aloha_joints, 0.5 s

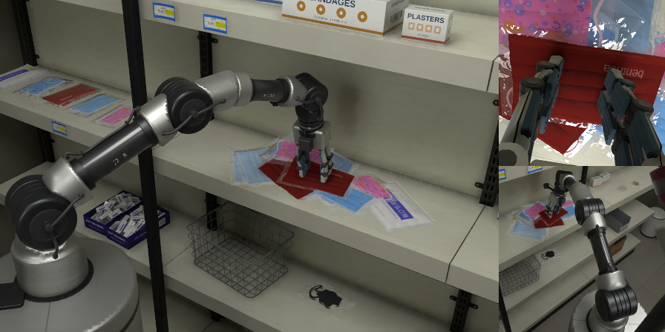R joints 69 58 45 9 62 -32, 316 -650 486, 21 -18 -96, -64 -77 0, 48. Torso joints 210. Camera -992 -227 1270, 85 -16 -49, -18 -98 0
[1.203, 1.018, 0.790, 0.149, 1.088, -0.559, 0.40, 0.210]

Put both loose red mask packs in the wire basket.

[1.201, 1.041, 0.782, 0.150, 1.074, -0.560, 0.40, 0.210]
